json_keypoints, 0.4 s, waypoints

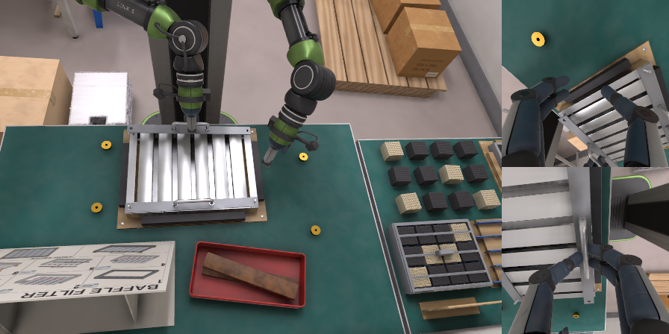R 263 4 90, 0 1 -100, -100 -1 0, 4, tips 0 -11 145, 12 11 146, -12 10 147. L 366 215 96, 0 0 -100, 77 -63 0, 46, tips 0 32 146, 12 -31 147, -12 -31 147. Base. Camera 787 3 877, -44 16 -88, 9 99 14
{"right": {"points": [263.3, 2.8, 209.5, 275.2, 3.8, 89.5, 251.5, 3.4, 89.5], "thumb": [0.0, -10.6, 144.8], "index": [11.5, 10.6, 145.8], "middle": [-11.5, 9.8, 146.8]}, "left": {"points": [365.4, 215.3, 215.9, 391.4, 194.2, 96.1, 340.3, 236.0, 95.8], "thumb": [0.0, 32.2, 145.6], "index": [11.5, -30.9, 146.8], "middle": [-11.5, -31.0, 146.6]}, "base": [0.0, 0.0, 0.000]}

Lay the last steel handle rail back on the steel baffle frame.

{"right": {"points": [263.9, 2.3, 199.9, 272.8, 6.0, 79.9, 252.8, 5.4, 80.0], "thumb": [0.0, -2.6, 141.8], "index": [11.5, 2.9, 142.4], "middle": [-11.5, 0.8, 143.4]}, "left": {"points": [365.3, 215.6, 216.9, 391.3, 194.5, 97.0, 340.2, 236.4, 96.8], "thumb": [0.0, 32.6, 145.5], "index": [11.5, -31.0, 146.8], "middle": [-11.5, -31.5, 146.5]}, "base": [-0.2, 0.1, 0.000]}
